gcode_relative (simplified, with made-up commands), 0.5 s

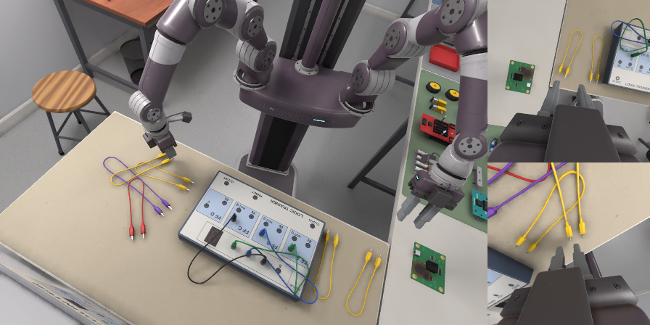R 366 -386 65, -13 12 -98, -70 -72 0, 20. L 485 300 204, 41 -9 -91, -21 -98 0, 35. Base. Camera 844 -139 806, -56 -1 -83, -20 97 12

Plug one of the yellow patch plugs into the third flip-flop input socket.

T1 G91 G1 X-11.2 Y4.6 Z-38.2 A0.1 B0.2 C0.8 S18.9
